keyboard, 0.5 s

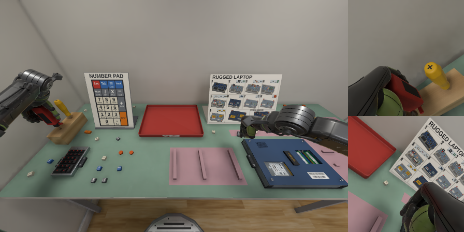R 303 411 326, 0 100 -1, 1 1 100, 0, tips 21 44 80, 17 46 124, 6 43 75, -10 41 66, -23 39 59. L -608 385 418, -1 100 0, 100 1 0, 56, tips 15 -12 125, 21 -82 126, 4 -82 125, -13 -83 122, -28 -85 109. Base. Head 0 42. Camera 1319, 0 67 74, 100 0 0

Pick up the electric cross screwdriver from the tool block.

L> x3 middle 0 8 0 ring 0 9 0 little 0 9 0
